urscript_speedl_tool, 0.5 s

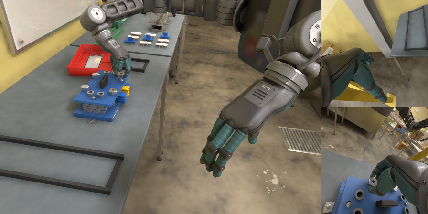R -131 431 859, 1 100 0, 87 -1 -50, 22, tips 15 26 124, 24 64 126, 6 62 125, -11 43 56. L 146 304 325, 0 100 0, 85 0 53, 96, tips 15 12 123, 21 -106 124, 4 -106 125, -12 -107 122. Base. Camera 533, 3 56 83, 100 -5 0

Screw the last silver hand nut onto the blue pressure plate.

speedl(in_tool([0.000, 0.001, 0.008, 0.00, 0.00, 0.00]), a=5) # right
rq_move(237) # right
set_thumb([0.000, 0.000, 0.000]) # right
set_index([0.000, 0.000, 0.000]) # right
set_middle([0.000, 0.000, 0.000]) # right
set_ring([0.000, 0.000, 0.000]) # right
speedl(in_tool([0.000, 0.000, 0.000, 0.00, 0.00, 0.00]), a=5) # left
rq_move(0) # left
set_thumb([0.000, 0.000, 0.000]) # left
set_index([0.000, 0.000, 0.000]) # left
set_middle([0.000, 0.000, 0.000]) # left
set_ring([0.000, 0.000, 0.000]) # left
set_base([0.000, 0.000, 0.000])
